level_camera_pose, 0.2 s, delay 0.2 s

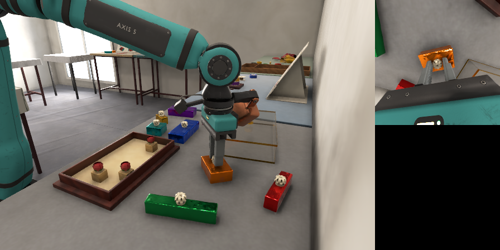R 67 291 499, 0 100 0, -22 0 97, 26. Camera 1137, 0 38 93, 100 1 0
R517573375500600500478500597026

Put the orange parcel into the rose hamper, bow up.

R517571375500600500478500597000
